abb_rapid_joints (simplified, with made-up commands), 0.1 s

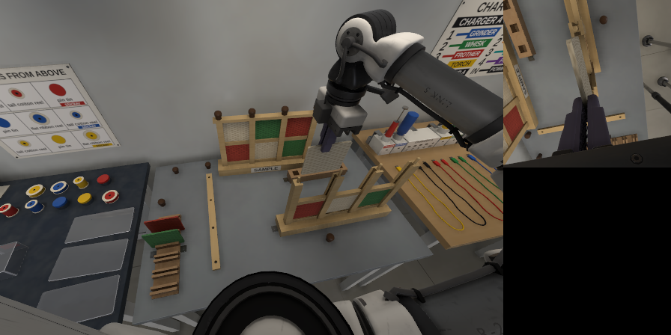R joints 69 106 -67 113 -66 103 -65, 640 -62 1130, 0 1 -100, -90 -43 -1, 4. Torso joints 664. Base. Head 14 48. Camera 247 19 1454, 65 16 -74, 24 -97 0
MoveAbsJ [69.3,106.0,-67.4,113.1,-65.7,102.9,-65.3], v10, fine, tool0;
g_MoveTo 3.8;
Set_torso [663.8];
Set_base [0.0,0.0,0.0];
Set_head [13.9,47.9];

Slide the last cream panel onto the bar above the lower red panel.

MoveAbsJ [69.4,105.7,-67.8,113.3,-66.1,102.6,-65.3], v20, fine, tool0;
g_MoveTo 0.0;
Set_base [0.1,-0.2,0.0];
